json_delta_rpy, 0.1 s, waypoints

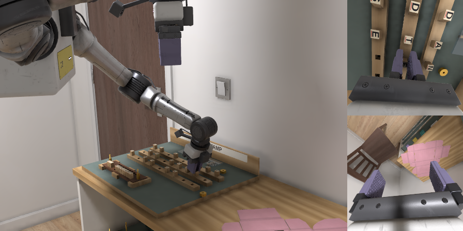R 365 -367 1401, 0 0 -100, 0 100 0, 94. L 461 268 903, -20 30 -93, 83 56 0, 13. Base. Camera 332 -1241 1513, 4 96 -26, 100 -5 -4

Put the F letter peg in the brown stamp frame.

{"right": {"position": {"x": 0.0, "y": 0.1, "z": -0.3}}, "left": {"position": {"x": 0.0, "y": 0.0, "z": 3.0}, "grip": 0.00}, "base": {"forward": -0.4, "left": 0.4, "turn_left": 0.0}}
